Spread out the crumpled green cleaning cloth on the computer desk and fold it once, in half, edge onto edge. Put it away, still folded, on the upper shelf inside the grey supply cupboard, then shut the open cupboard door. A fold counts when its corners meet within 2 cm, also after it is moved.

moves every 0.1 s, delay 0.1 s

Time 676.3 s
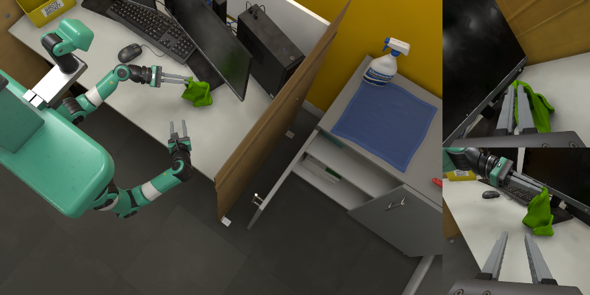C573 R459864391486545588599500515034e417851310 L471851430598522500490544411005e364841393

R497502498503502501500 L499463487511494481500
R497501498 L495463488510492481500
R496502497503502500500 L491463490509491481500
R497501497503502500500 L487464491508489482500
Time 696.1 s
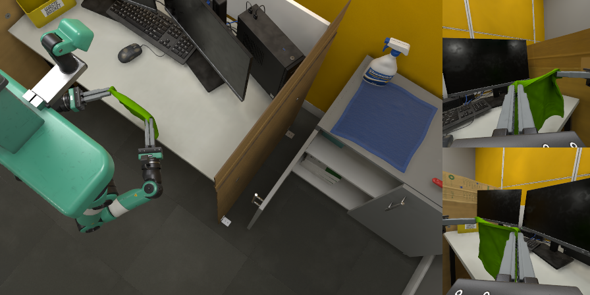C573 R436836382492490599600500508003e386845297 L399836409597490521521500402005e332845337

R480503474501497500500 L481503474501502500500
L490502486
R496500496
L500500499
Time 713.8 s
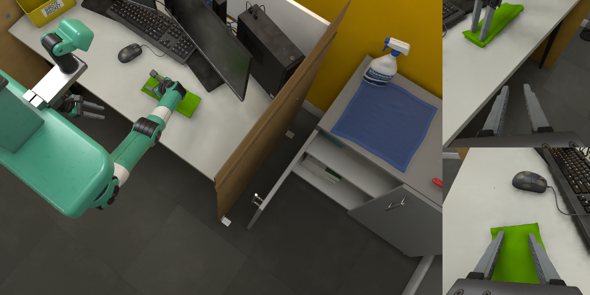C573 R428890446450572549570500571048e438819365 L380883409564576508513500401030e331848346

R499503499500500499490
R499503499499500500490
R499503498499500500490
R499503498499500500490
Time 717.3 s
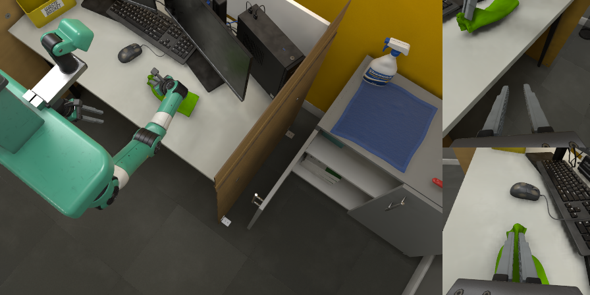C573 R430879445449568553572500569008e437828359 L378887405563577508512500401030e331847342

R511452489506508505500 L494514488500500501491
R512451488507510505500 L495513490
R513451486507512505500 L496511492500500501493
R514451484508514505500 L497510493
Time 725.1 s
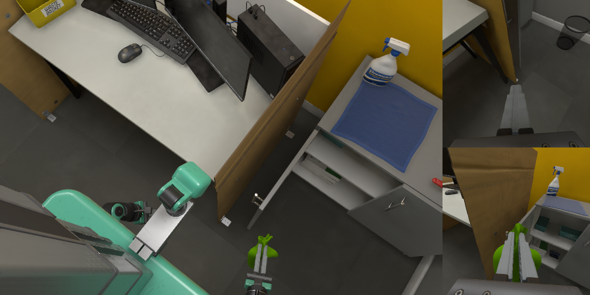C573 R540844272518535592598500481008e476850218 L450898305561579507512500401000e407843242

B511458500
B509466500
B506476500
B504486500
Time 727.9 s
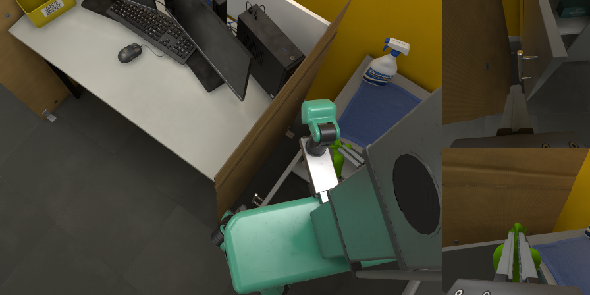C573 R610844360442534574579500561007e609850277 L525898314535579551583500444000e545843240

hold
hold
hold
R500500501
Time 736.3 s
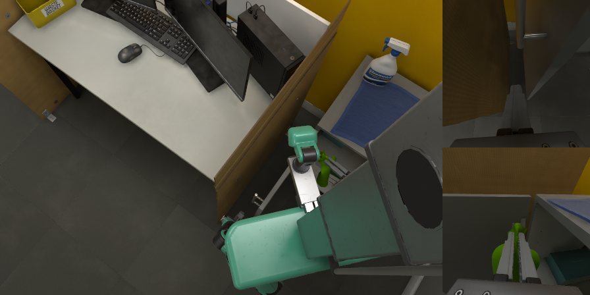C573 R610891361441534573578500562007e610897278 L525945314534579551583500445000e546890241

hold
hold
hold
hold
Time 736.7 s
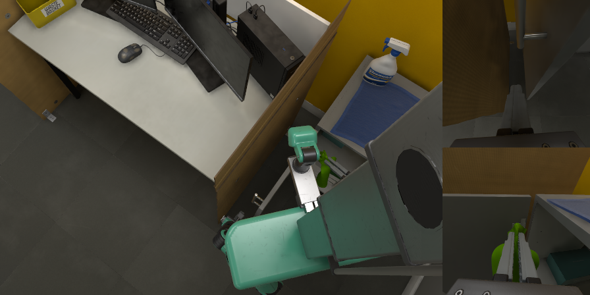C573 R610891361441534573578500562007e610897278 L525945314534579551583500445000e546890241

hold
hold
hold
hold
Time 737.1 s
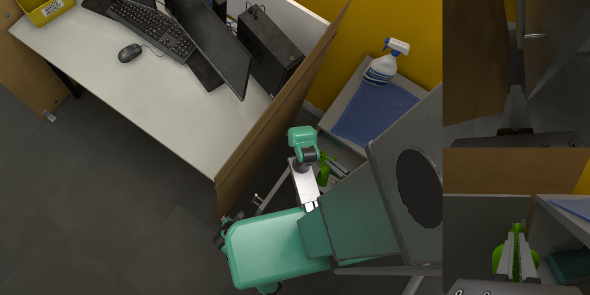C573 R610891361441534573578500562007e610897278 L525945314534579551583500445000e546890241

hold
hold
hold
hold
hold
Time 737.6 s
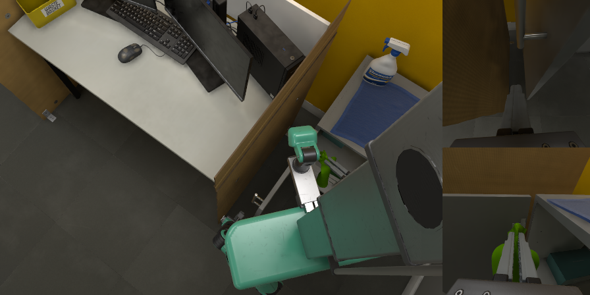C573 R610891361441534573578500562007e610897278 L525945314534579551583500445000e546890241

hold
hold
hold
R507512506504506503500
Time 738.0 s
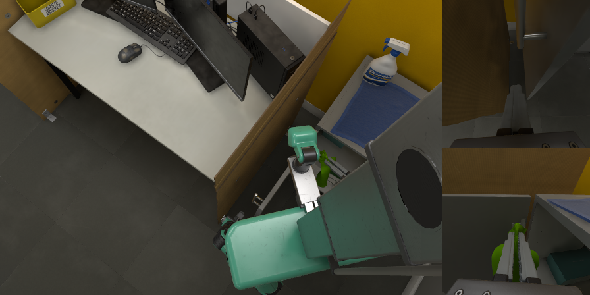C573 R610891361441534573578500562007e610897278 L525945314534579551583500445000e546890241

R514526510507512506500
R519541509507518506500
R521549504505520503500
R521554498501522500500
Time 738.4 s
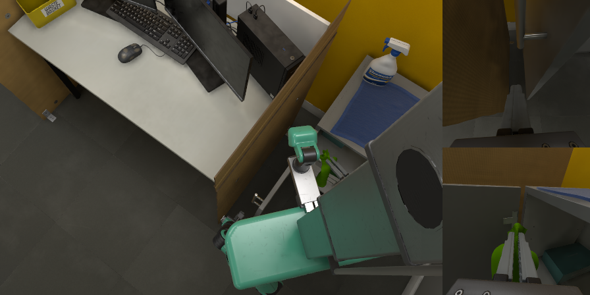C573 R614900364450525583586501551007e604895273 L525945314534579551583500445000e546890241

R519555493498522499500
R517550491497521498500
R517543492496520498500
R519534498497520499500
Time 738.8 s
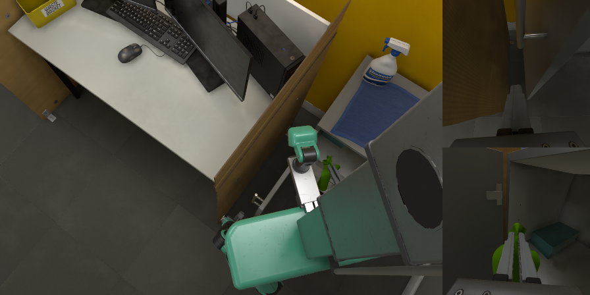C573 R621919362473526593596501528007e594891266 L525945314534579551583500445000e546890241

R521525503498521500500
R524518508500521500500
R525513510501521500500
R525512509500522500500
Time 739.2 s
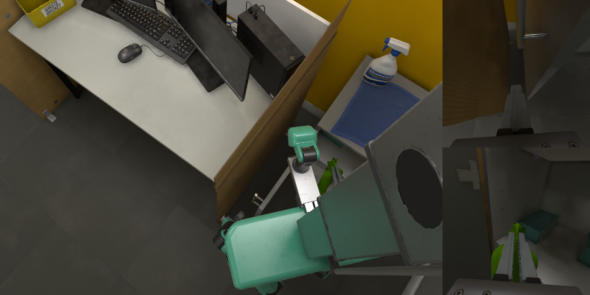C573 R628928363496527596600501504008e596889259 L525945314534579551583500445000e546890241

R525513505499522501500
R524514500498522501500
R523517496497521501500
R522519495495522501500
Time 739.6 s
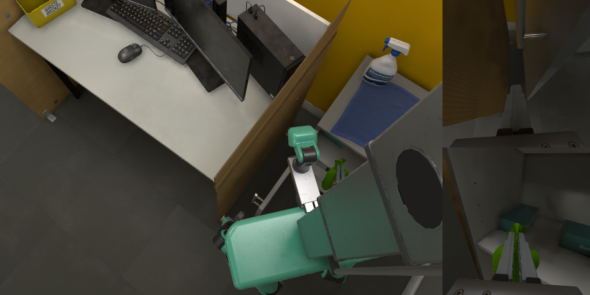C573 R637933365521529594598501478008e608890253 L525945314534579551583500445000e546890241

R523520495494523501500
R524518499494523502500
R524515503495523502500
R522515509494521503500
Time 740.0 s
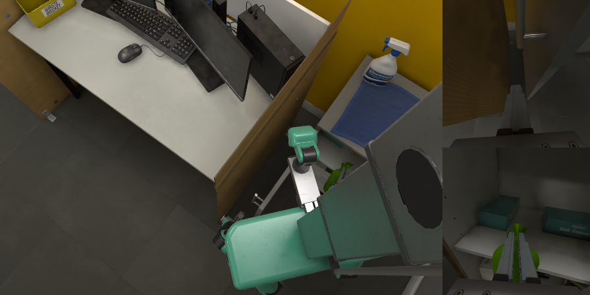C573 R645939364544535583588501453007e620892256 L525945314534579551583500445000e546890241

R520517513493518504500
R521518520493513505500
R522519525494510505500
R524520530494507505500
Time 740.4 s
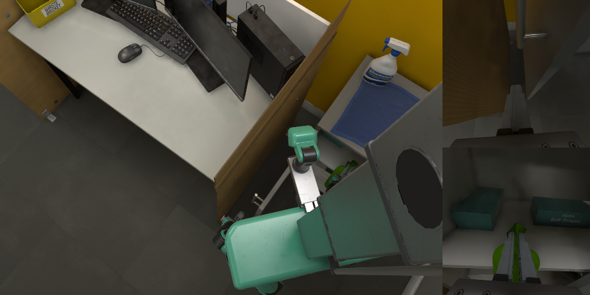C573 R652945369557543570577500436007e620896268 L525945314534579551583500445000e546890241

R525521533494504505500
R526520535493502506500
R526518535493502506500
R526516534494501506500
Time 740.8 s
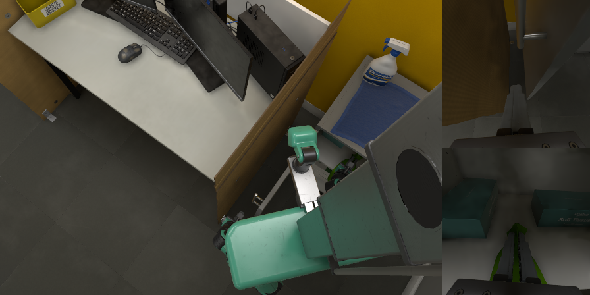C573 R661953381558552563574500433007e618898284 L525945314534579551583500445000e546889241

R526515534494501505500
R525513534494500505500
R524511533494500505500
R523510532495500505500
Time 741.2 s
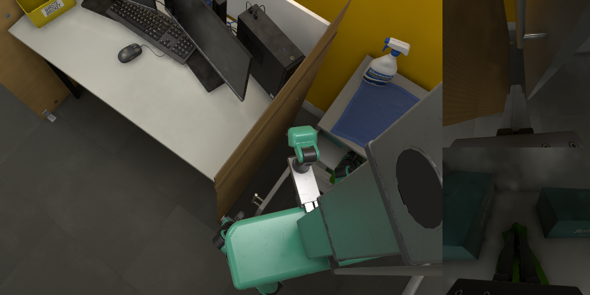C573 R670958393554560559573500432007e622896301 L525945314534579551583500445000e546889241

R523509531496500505500
R522508529496501504500
R521507527496501504540
R515505520496500503540
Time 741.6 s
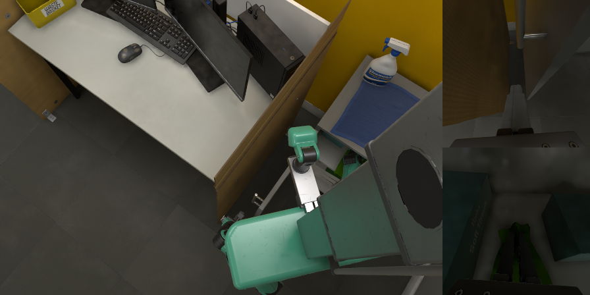C573 R679961404551566555573500432007e629890319 L525945314534579551583500445000e546890241

R507503510498500502538
hold
R499502499
hold
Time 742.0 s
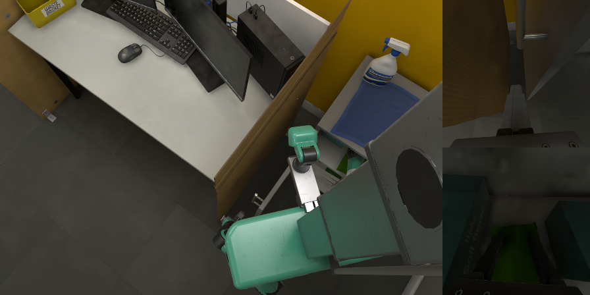C573 R682962408550568554573500432048e634882330 L525945314534579551583500445000e546890241

R500501500
hold
hold
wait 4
R500494499500500499500
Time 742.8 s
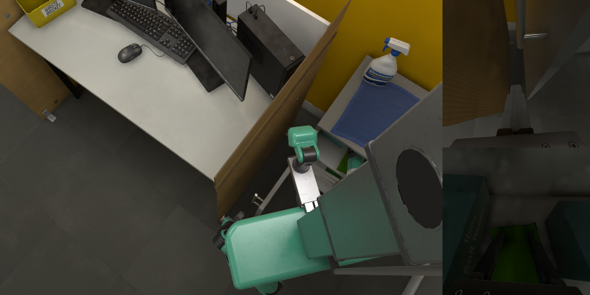C573 R682962409550568554573500432048e634882331 L525945314534579551583500445000e546890241

R499483497501500499500
R496474495501500498500 L500500500
R490470487503499498500 L503501501502501499500
R484470478504499497500 L506503503503502498500
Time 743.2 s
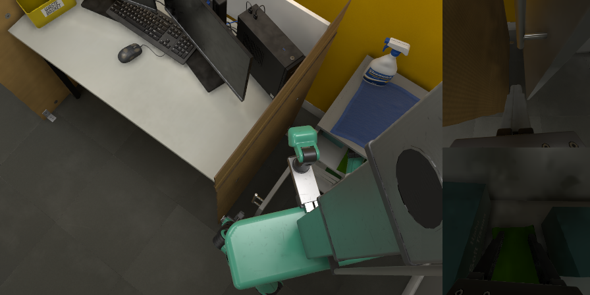C573 R681956407551567554573500432048e632887324 L525945314534579551583500445000e546890240

R476474464505499496500 L509504506506503496500
R470478454506499494500 L511506507507504494500
R467481449507499494500 L513506508508504494500
R466482447507499494500 L514506509508505494500
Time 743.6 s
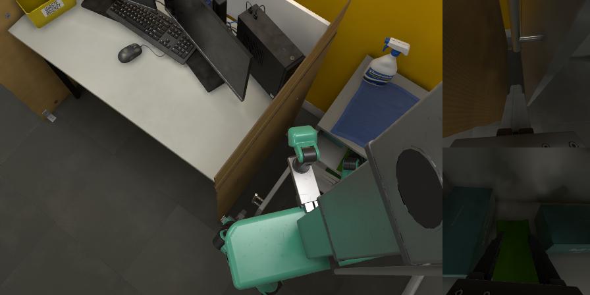C573 R672947395553561559574500433048e624896304 L529947316540573555581500441000e546890241

R467482448507499494500 L515506509509505494500
R467482447507499494500 L514506509509505493500
R466482448507499494500 L514506508508505493500
R467483450507499494500 L513506508508504494500
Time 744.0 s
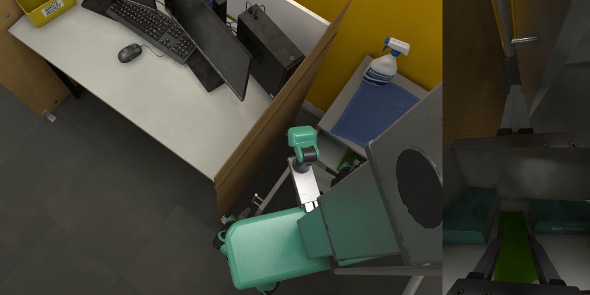C573 R660941376556552564575500434048e617898280 L534949320549564559577500436000e545891243

R477487464505500495500 L510504506506503496500
R489493482503500497500 L505502503
R498497496
hold
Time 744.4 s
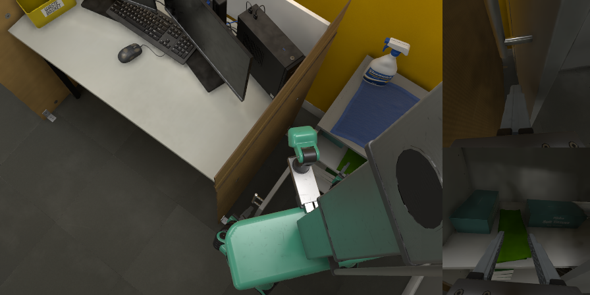C573 R652937365558546567576500434048e620895264 L537950321554557561575500434000e543892244

hold
hold
hold
R500514482496498500500 L509500496500503499500
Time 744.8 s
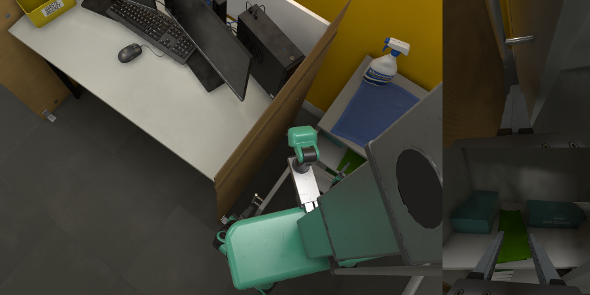C573 R652937365559545567575500434048e620895264 L537950321554557562575500434000e543892244

R499528463492495500500 L519500491500506499500
R498537448489493500500 L525500486501508499500
R496537443489493501500 L526500484501508499500
R493535443489493502500 L526500486501508498500
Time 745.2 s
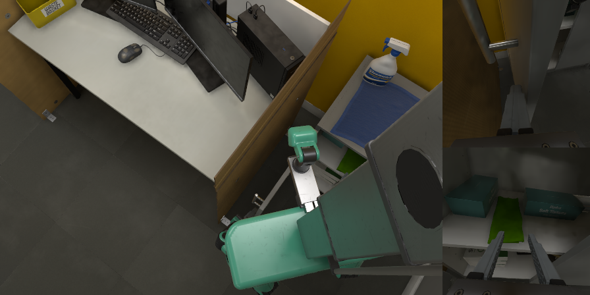C573 R652946352555552566579494439048e620892257 L543950318559557558570500429000e543891242

R491533443489494503500 L526500488501508499500
R488531442488494504500 L526500489501508499500
R487530440488494504500e489480470 L526500490501508499500
R486530440488495505500e481481474 L527500493501508498500
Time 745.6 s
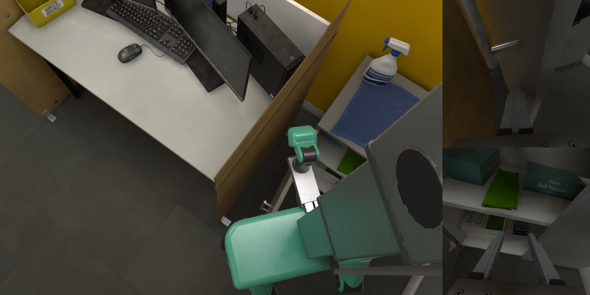C573 R648957331547562562584489447048e620885244 L552950314565555553563500422000e541890236

R484531442488495505500 L530500496501508498500
R481530443488496506500 L531500499501508498500
R480529442489496506500 L532499500501507498500
R480526441489497507500 L532499501501507498500
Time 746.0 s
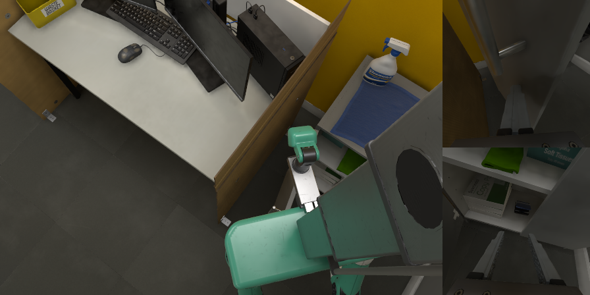C573 R643968310540574555588487454048e614879236 L563950312571553546555500416000e529890231

R478524440489496507500 L532499501501507498500
R477521440489497508500 L532500501501507499500
R476518439489497508500 L532500501501507499500
R475515442489498508500 L532498501501507498500
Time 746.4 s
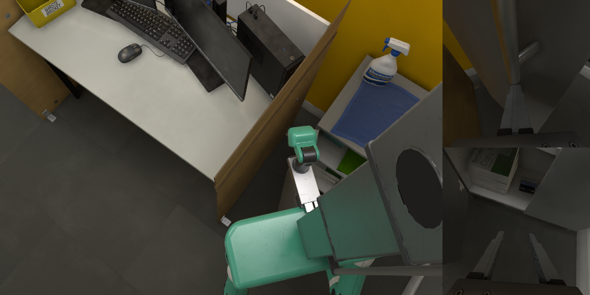C573 R635977289531583546591489459048e611873230 L574950313575552541547500412000e515891234

R476511446490498507500 L532497503501507498500
R481508459493499506500 L536493508501506498500
R487505471495499504500 L540488513501505498500
R494503485 L546482518501504497500
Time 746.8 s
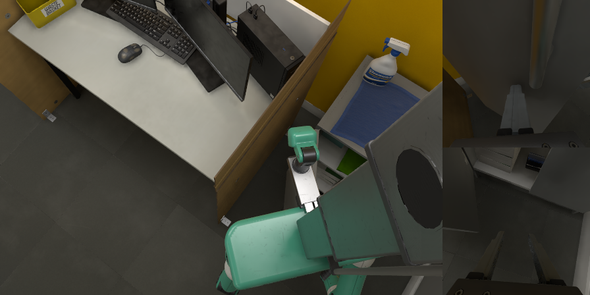C573 R626980271523590537592492462048e608868227 L586949314579550535540500408000e510894242

L549478521501503496500
R500501498 L548474522502502496500
L546471522502501496500
L543467521501500497500
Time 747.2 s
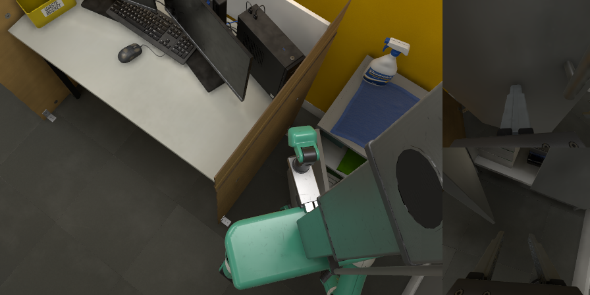C573 R625981269522591536592493462048e608867226 L603941322583546533537500407000e513897255

L541463520501499497500
L540461520501498496500
L539460520502498496500
L539460522502498496500
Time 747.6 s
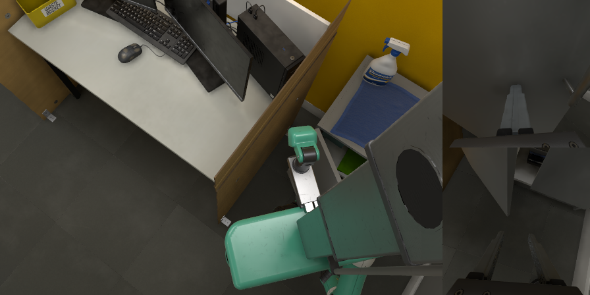C573 R625981269522591536592493462048e608867226 L618928329584542535539500408000e521898264

L538462524502499496500
L538464527501499496500
L537466529501500496500
L534469528501500497500
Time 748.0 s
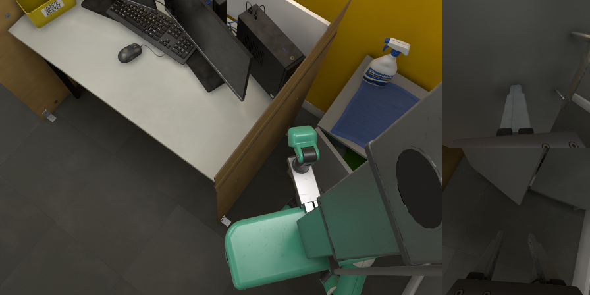C573 R625981269522591536592493462048e608867226 L632915338585537537540500408000e531897274

L530473527
L525479524501500499500
L521484522
L513491515
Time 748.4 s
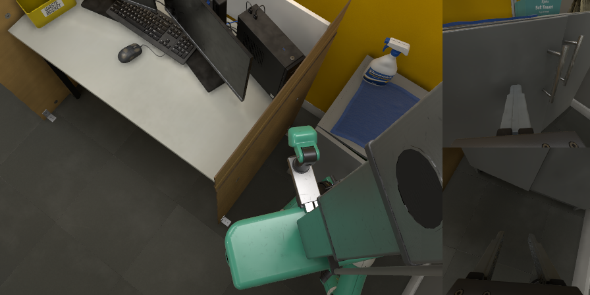C573 R625981269522591536592493462048e608867226 L643906347586534537540500408000e543892284

L504496505500500500515
L488502487500500501500
L474505472499500502530
L465507462499500502500
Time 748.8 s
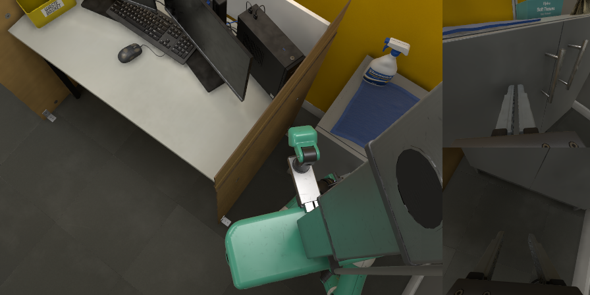C573 R626981269522591536592493462048e608867226 L643904347586535537540500408013e545891286

L464507462499500502500
L475505474
L488502487
hold
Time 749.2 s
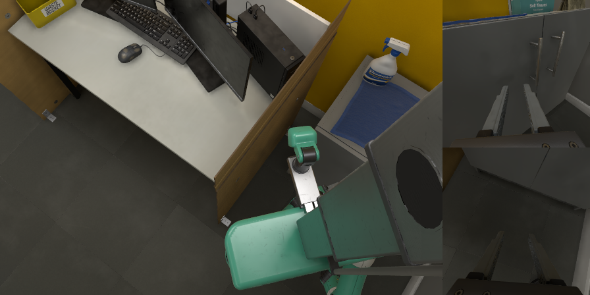C573 R625981268521591536592493462048e608867226 L632907336585537537540500408030e534896275

hold
hold
hold
hold
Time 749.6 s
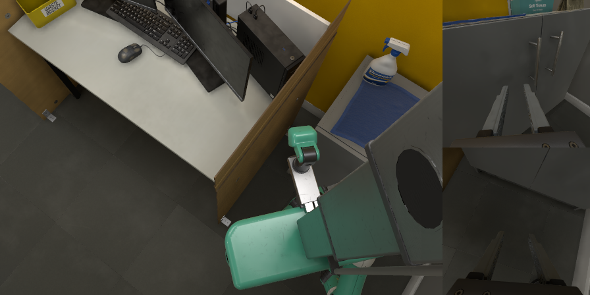C573 R625981269522591536592493462048e608867226 L631906335585537537540500408030e533896275

hold
L499500501
hold
hold
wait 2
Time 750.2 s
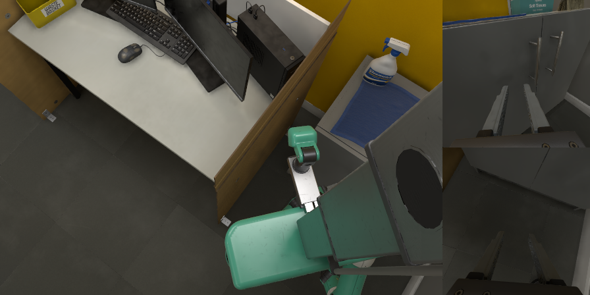C573 R625981269522591536592493462048e608867226 L631906336585537537540500408030e533896275

hold
hold
hold
hold
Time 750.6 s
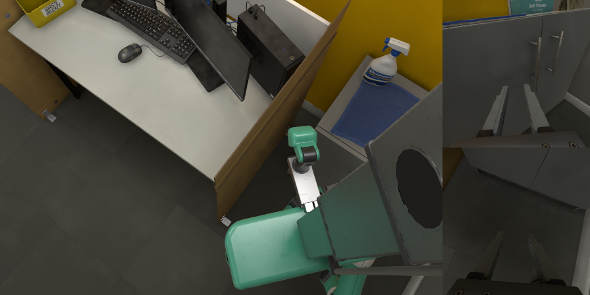C573 R625981269522591536592493462048e608867226 L631906336585537537540500408030e533896275

hold
hold
hold
hold
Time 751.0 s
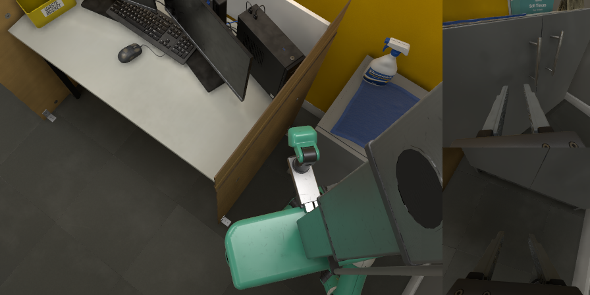C573 R625981269522591536592493462048e608867226 L631906336585537537540500408030e533896275

done
